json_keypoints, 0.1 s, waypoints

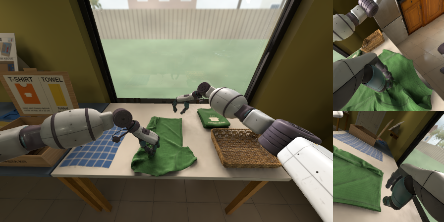R 939 -96 87, 7 20 -98, 32 92 22, 28, tips 21 34 153, 30 83 155, 6 82 155. L 609 87 44, -1 -1 -100, 2 100 -1, 0, tips 22 -50 154, 33 -65 155, 5 -60 154. Base. Head 0 35. Camera 233 0 581, 82 0 -57, 0 -100 0
{"right": {"points": [929.6, -120.6, 204.3, 930.8, -118.4, 81.9, 946.4, -73.8, 92.4], "thumb": [21.5, 33.7, 153.1], "index": [30.0, 82.7, 154.6], "middle": [5.7, 82.4, 154.6]}, "left": {"points": [609.9, 88.0, 164.3, 609.3, 96.9, 44.2, 609.0, 76.9, 44.4], "thumb": [21.6, -49.6, 153.6], "index": [32.7, -64.5, 155.3], "middle": [5.2, -59.9, 153.9]}, "base": [0.0, 0.0, 0.000], "head": [0.000, 0.609]}

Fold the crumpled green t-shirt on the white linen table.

{"right": {"points": [929.6, -119.9, 204.1, 930.8, -117.6, 81.7, 946.3, -73.1, 92.2], "thumb": [21.4, 33.2, 153.1], "index": [29.9, 82.7, 154.6], "middle": [5.8, 83.0, 154.3]}, "left": {"points": [602.9, 43.7, 167.5, 603.6, 72.7, 50.6, 602.6, 53.0, 47.5], "thumb": [24.4, -77.4, 142.2], "index": [29.0, -44.8, 146.7], "middle": [6.7, -52.9, 150.2]}, "base": [-0.7, 0.5, 0.000], "head": [-0.009, 0.609]}
